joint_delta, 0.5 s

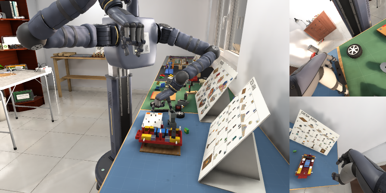R joints 88 77 -57 116 88 -84 25, 470 -330 1143, 0 0 -100, 97 26 0, 16, tips 15 25 124, 15 69 126, 6 44 74, -10 40 66, -22 39 59. L joints 67 38 -111 121 85 -45 -54, 244 51 762, 0 0 -100, 63 78 0, 67, tips 15 9 124, 15 -103 125, 6 -43 74, -10 -40 66, -21 -39 60. Torso joints 679. Base. Camera 980 -722 1216, -71 62 -33, 66 75 0

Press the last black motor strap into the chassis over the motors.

R500500500500500500500501t500500500i500500500m500500500l500500500 L499499500499499500500487t500491501i500509501m500500500r500500500l500501500 B500500500
